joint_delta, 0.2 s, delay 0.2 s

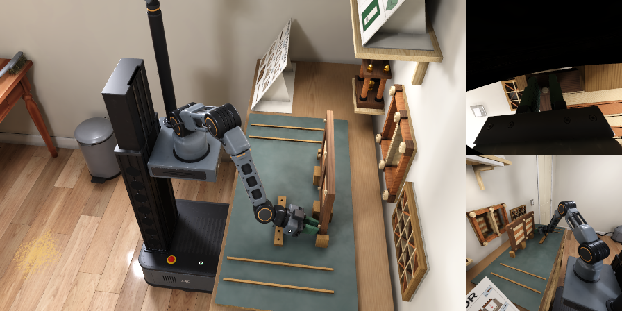R joints 46 50 95 116 48 34, 574 -352 62, 94 -1 -35, 1 100 0, 19. Torso joints 502. Base. Camera 457 -1241 1322, -12 69 -72, 99 14 -3

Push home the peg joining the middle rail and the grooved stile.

R514486529498513487500
